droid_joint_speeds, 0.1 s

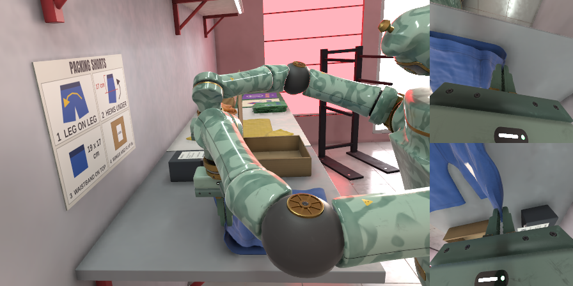R joints 130 18 -108 67 -119 119 -90, 651 -172 125, 3 -24 -97, 100 9 1, 8. L joints 108 24 -78 90 -127 116 -58, 578 71 73, 1 -14 -99, 100 8 0, 3. Torso joints 146. Base. Camera 447 677 435, 22 -93 -29, -98 -21 -7

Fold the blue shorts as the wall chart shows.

[0.27, 0.36, 0.07, 0.77, 0.05, 0.16, 0.31, 0.94, 0.05, 0.08, 0.06, 0.32, 0.04, 0.09, 0.21, 1.00, 0.000, 0.000, 0.000, 0.00]
